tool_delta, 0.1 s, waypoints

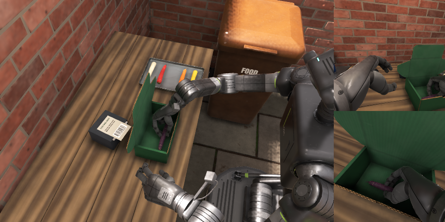R 13 908 556, 8 89 -45, -95 21 24, 13, tips 15 29 124, 23 56 125, 5 59 125, -10 43 56, -22 42 51. L -17 736 315, -25 64 73, 90 42 -7, 40, tips 15 -19 124, 24 -74 126, 6 -75 125, -10 -40 66, -21 -39 59. Base. Camera 935, 3 80 60, 100 -3 0

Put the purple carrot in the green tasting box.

R502500499500499499502t500499500i500502500m500502500r500499500l500500500 L500500500499500500501t500500500i500500500m500500500r500500500l500500500 B500500500
